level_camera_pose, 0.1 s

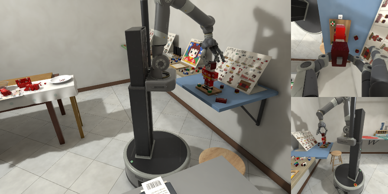R 462 416 1339, 10 97 -23, 93 -1 37, 40, tips 0 -33 175, 30 98 175, 0 31 177, -30 95 176. Base. Camera 1427, -3 45 89, 100 7 0
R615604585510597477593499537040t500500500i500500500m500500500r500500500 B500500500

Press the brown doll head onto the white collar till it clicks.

R615604585510597478593499537025t500523493m500465486
